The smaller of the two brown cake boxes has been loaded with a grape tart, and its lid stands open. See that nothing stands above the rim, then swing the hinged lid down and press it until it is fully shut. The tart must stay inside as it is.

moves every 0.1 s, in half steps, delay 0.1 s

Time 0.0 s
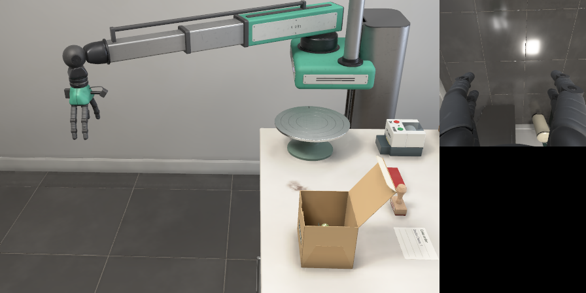C530 R383693636500600500493500400126t518426647i518574647m482574647r482426647e406632646

hold
R505500496498498505500
R511498490495498513500
R519496484491496522500
R522492481489494529500
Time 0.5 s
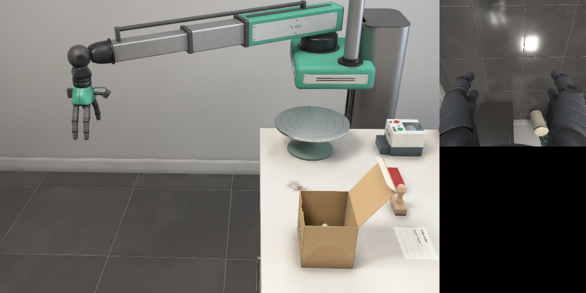C530 R384693635493600497495497400126t518426647i518574647m482574647r482426647e410632646

R526488479488494532500
R529482477488494535500
R531476477488494535500
R533472476488492535500
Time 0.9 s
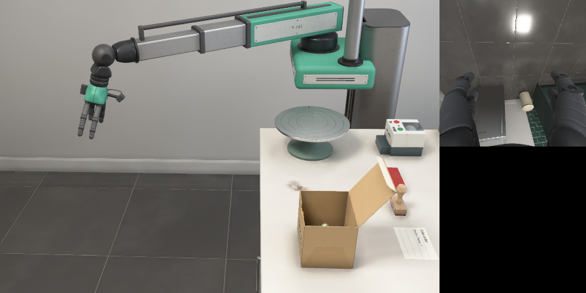C530 R390690630469594488502487401126t518426647i518574647m482574647r482426647e429632648

R535468475488492535500
R538464473488492535500
R540458472489492534500
R542454471489492534500
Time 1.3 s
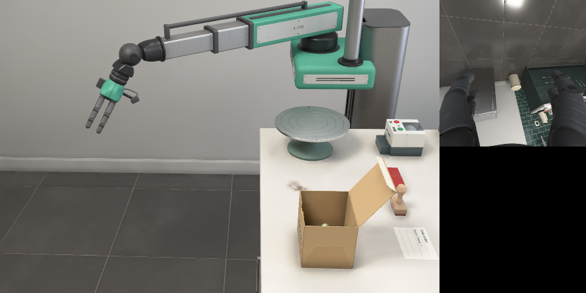C530 R397682624447581477512480403126t518426647i518574647m482574647r482426647e449632650

R545450470488492535500
R548448471488492535500
R554444468487490533500
R558442464487488533500
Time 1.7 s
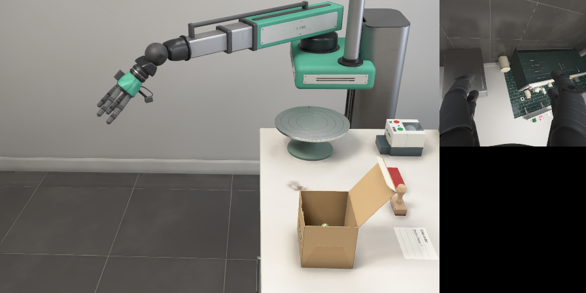C530 R407670617430562466524476406126t518426647i518574647m482574647r482426647e469632650

R567442460488488532500
R573442457488486530500
R579446456489484527500
R583454455491484524500
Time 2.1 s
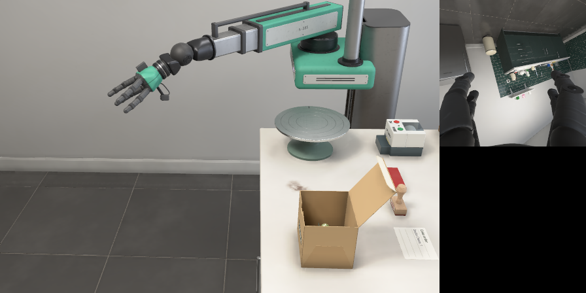C530 R422657607421541454539475411126t518426647i518574647m482574647r482426647e488632650

R585462451497482521500
R589470449500480520500
R591476449503480516500
R591482449504480514500
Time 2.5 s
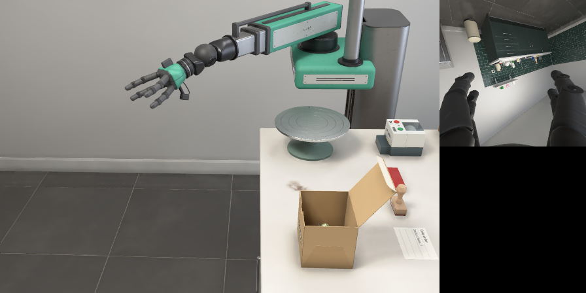C530 R442649596423528442554481418126t518426647i518574647m482574647r482426647e506632648

R591488449506480513500
R593492449509480514500
R595494449509480514500
R593496449509480514500
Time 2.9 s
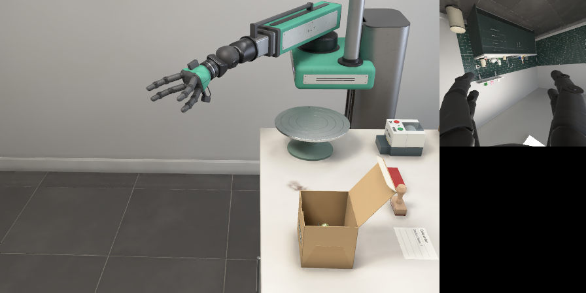C530 R463646584430523433567492426126t518426647i518574647m482574647r482426647e521632645

R593498449510480511500
R593498449510480511500
R593498449510478513500
R595500449510478513500
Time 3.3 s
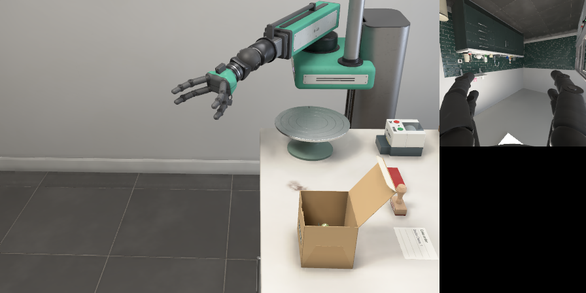C530 R481646574437522426576503436126t518426647i518574647m482574647r482426647e534632640

R595500449510480511500
R593500449508480512500
R593500449509478514500
R595500449509478514500
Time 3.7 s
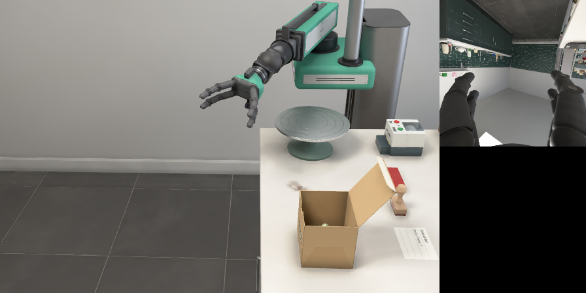C530 R505646561448522418585516451126t518426647i518574647m482574647r482426647e547632635

R595500449509478514500
R594500451507478514500
R594500451506478513500
R595500449506480513500
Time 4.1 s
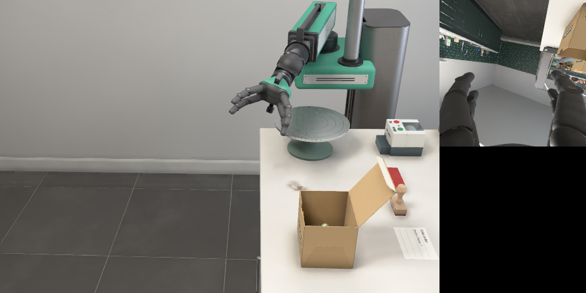C530 R527646550459522411590529466126t518426647i518574647m482574647r482426647e558632629

R592502450507480514500
R584502454507480514500
R572500460503484512500
R562500467502486510500
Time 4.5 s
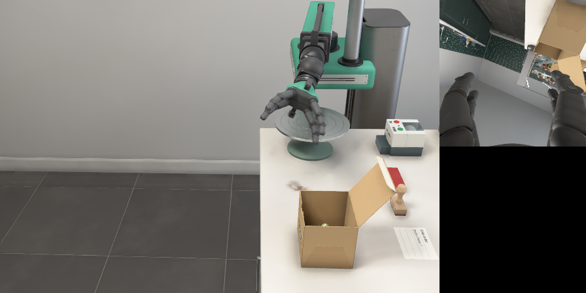C530 R546646539470523407590540481126t518426647i518574647m482574647r482426647e569632621

R541500479501490506500
R516500492501496502500
R502500499
hold
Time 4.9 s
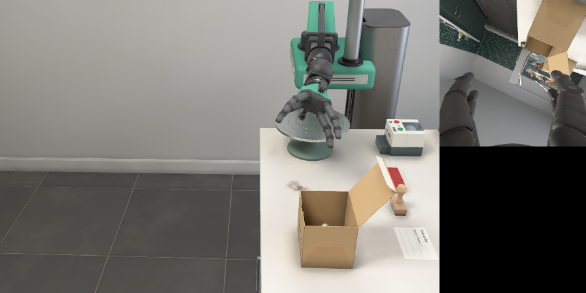C530 R554646535474523406589543486126t518426647i518574647m482574647r482426647e574632618

hold
R513502490502498504500
R533506476507492510500
R555512461509488515500
R570514452513486518500
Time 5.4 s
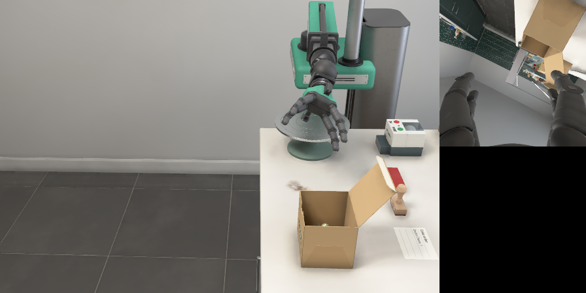C530 R559647532477524406587548491126t518426647i518574647m482574647r482426647e576632615

R577516442512484521500
R578516437513484523500
R578514430511486524500
R573510424509488524500
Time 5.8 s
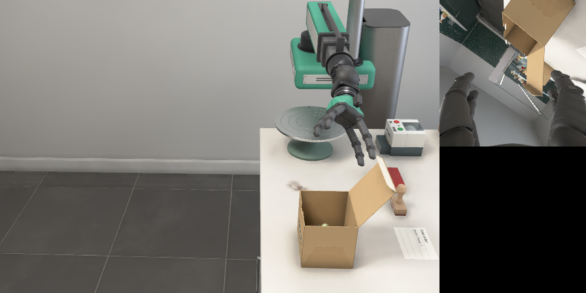C530 R574650520482529406579561504126t518426647i518574647m482574647r482426647e586632603

R565508421508492523500
R556504421506494522500
R543500427504496522500
R532500436503500521500
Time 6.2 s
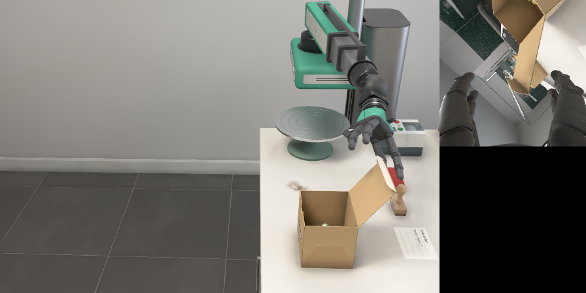C530 R588652503483532407567573513126t518426647i518574647m482574647r482426647e598632585

R513494456501502515500
R492484477495504513500
R476478496491506509500
R471474509486504504500
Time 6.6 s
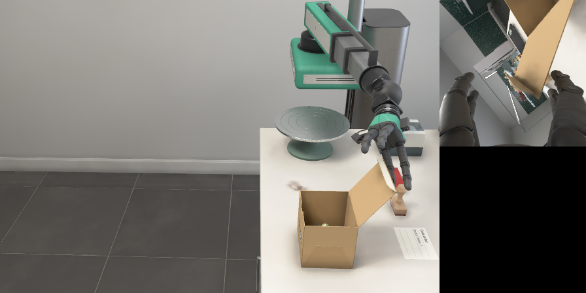C530 R591650493477529407556582512126t518426647i518574647m482574647r482426647e604632575

R469470514486502507500
R468468513486502513500
R467468509487504515500
R460468510488504517500
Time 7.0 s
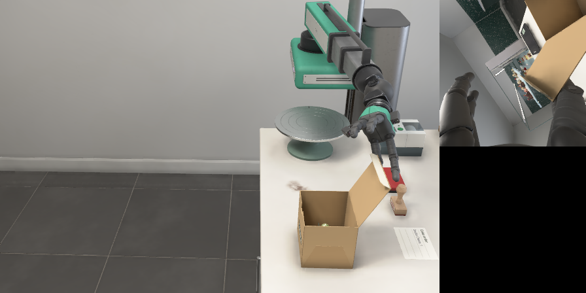C530 R584643495473517405550587502126t518426647i518574647m482574647r482426647e600632578

R454470511491504518500
R452474507494502520500
R451482503497502521500
R447492501502502519500
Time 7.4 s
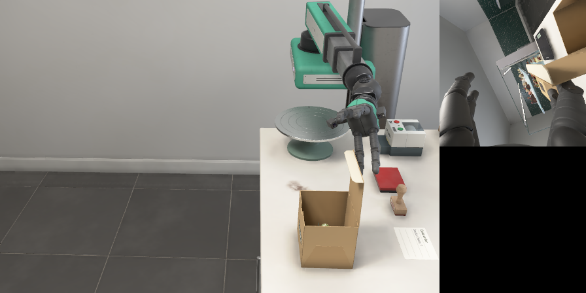C530 R575637497469508405538592496126t518426647i518574647m482574647r482426647e593632580

R447502496508500516500
R447512492511498515500
R453522489515498513500
R454532486521498512500
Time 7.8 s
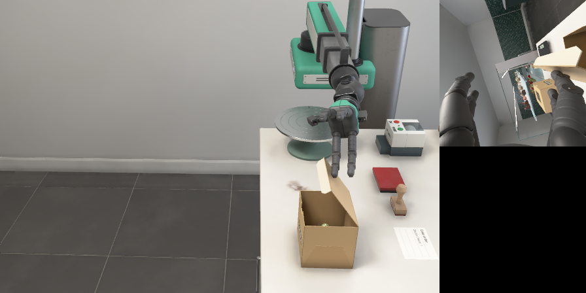C530 R563637496469509405526597500126t518426647i518574647m482574647r482426647e584632579

R461540483525498510500
R466544480526498508500
R475544481525498506500
R481544483524498504500
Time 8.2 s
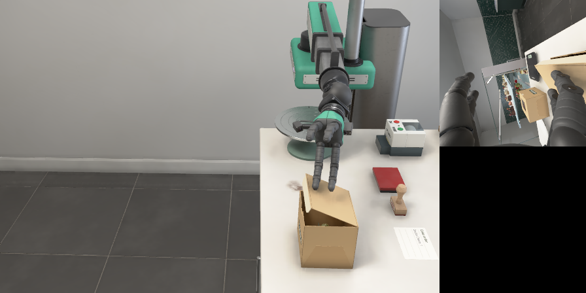C530 R553647492469524408518596520126t518426647i518574647m482574647r482426647e576632574

R489538485521496503500
R494532487519496502500
R498520492512498501500
R501508497
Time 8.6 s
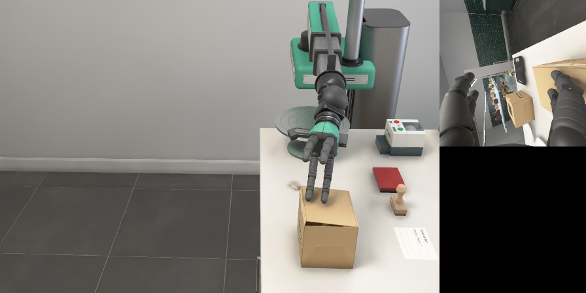C530 R551655489470537412515593534126t518426647i518574647m482574647r482426647e572632568

hold
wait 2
R501502497503500501500
R501506497505498502500
R501510497505498502500
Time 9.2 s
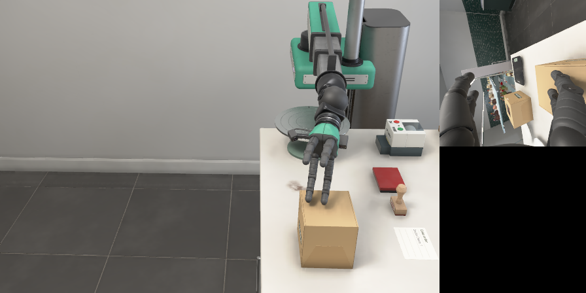C530 R551655489470538412515592535126t518426647i518574647m482574647r482426647e573632567

R500510496504500500500
R500510496505500497500
R498510496505500497500
R498508496504500500500
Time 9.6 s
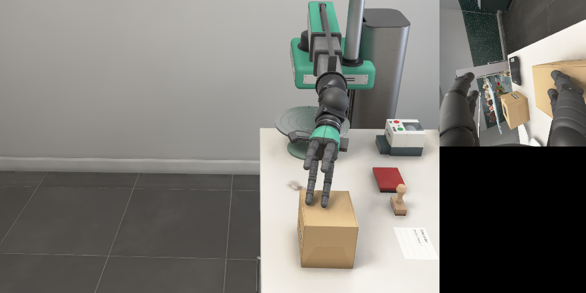C530 R551657488471542414514591539126t518426647i518574647m482574647r482426647e572632566

R498510496506500499500
R499502498500500500500
Ri500506498m500505498
Rm500507498
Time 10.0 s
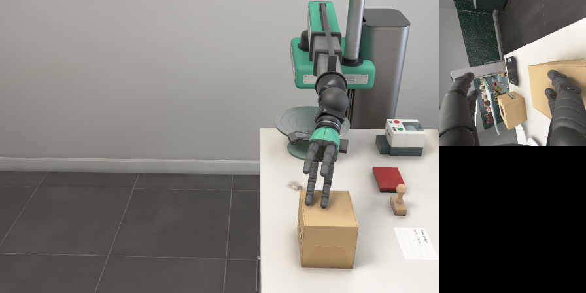C530 R551659488471545415515589542126t518426647i518569648m482569648r482426647e572632565

Ri500507497m500507497
Ri500508497m500507497
Ri500508497m500508497
Ri500509497m500509497
R500490500495500503500i500509496
R501478506488500503500i500510496m500509496
R505462515481500507500m500508496
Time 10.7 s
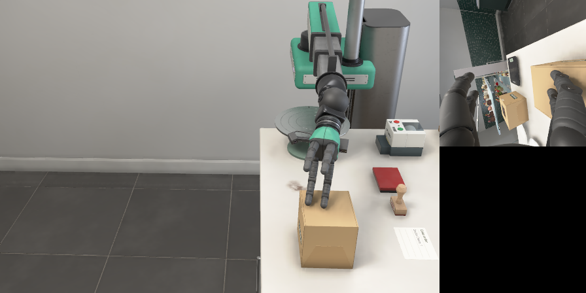C530 R551658488471542414514591540126t518426647i518575646m482575647r482426647e572632565

R507450523476500509500i500499500m500500499
R508444532473500508500i500495502m500496502
R509438542471500509500i500495502m500495502
R512438554471500509500
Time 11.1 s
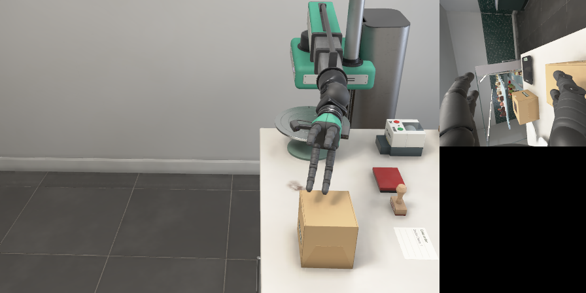C530 R552648493469526409509596525126t518426647i518577645m482578645r482426647e575632574

R515444559473500508500m500498501
R515454564479500508500
R514466567485500505500
R511478561490500502500
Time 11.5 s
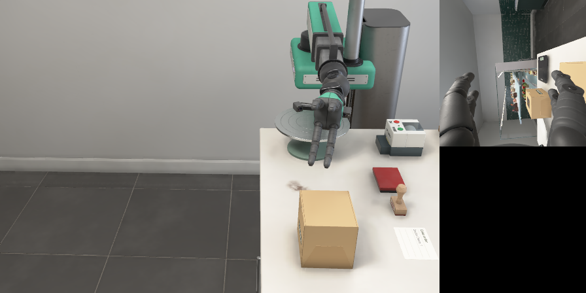C530 R556636505468506405502600506126t518426647i518575646m482574646r482426647e578632589

R509488553495500503500
R506494537
hold
hold
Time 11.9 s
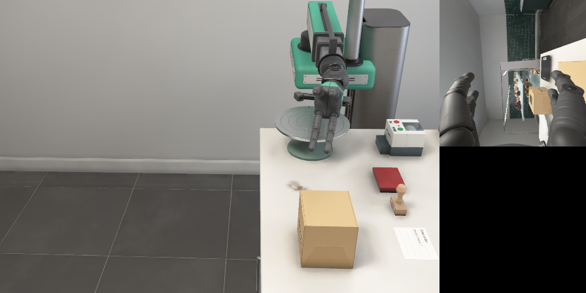C530 R558632517468501405500600501126t518426647i518575646m482574647r482426647e580632600

R499500498
hold
hold
hold
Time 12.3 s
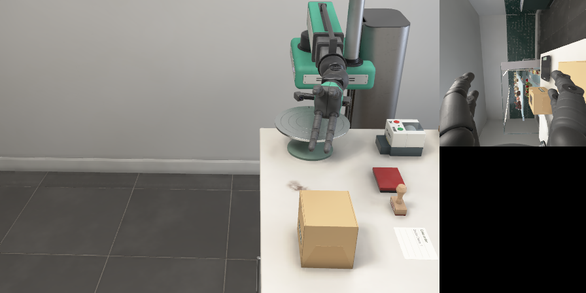C530 R558632517468501405500600501126t518426647i518575646m482574647r482426647e580632601

hold
hold
hold
hold
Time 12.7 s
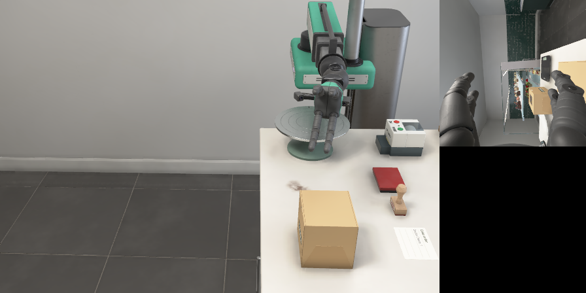C530 R558632517468501405500600501126t518426647i518575646m482574647r482426647e580632601

done
